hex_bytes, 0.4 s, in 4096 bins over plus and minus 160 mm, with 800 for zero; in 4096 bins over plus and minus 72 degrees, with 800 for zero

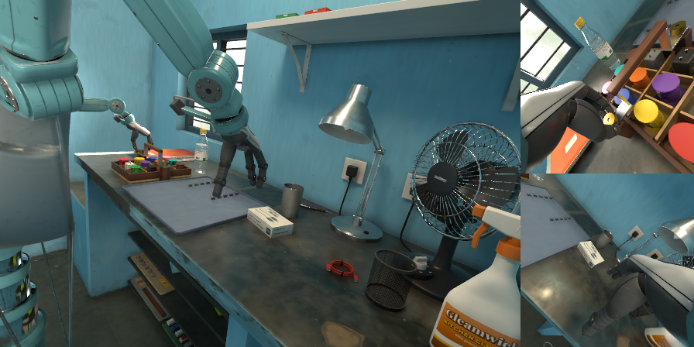R -23 171 525, 0 100 0, 61 0 80, 96, tips 15 -12 123, 21 106 124, 4 106 125. L -534 292 1260, -1 100 0, -87 -1 -49, 23, tips 16 -28 124, 22 -66 125, 4 -66 125. Base. Camera 376, 3 25 97, 99 -13 0

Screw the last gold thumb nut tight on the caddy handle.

8008008008008008000008008008008008008008008008008007E3803808801329C4480080080080080080080080E801800800800
